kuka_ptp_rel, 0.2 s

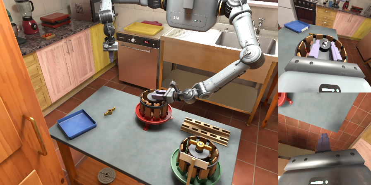R joints 79 83 -92 122 -80 -8 -82, 333 -417 1101, -1 0 -100, 51 -86 0, 0. L joints 60 32 -117 84 14 28 -125, 421 -39 997, 2 -96 -27, -100 -2 0, 34. Torso joints 775. Base. Camera 1364 364 1731, -72 -39 -58, -48 88 0

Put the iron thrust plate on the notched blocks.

L: PTP_REL {A1 -0.55, A2 -0.43, A3 0.07, A4 -1.04, A5 0.19, A6 0.48, A7 -0.09}
L: GRIP(0.0)
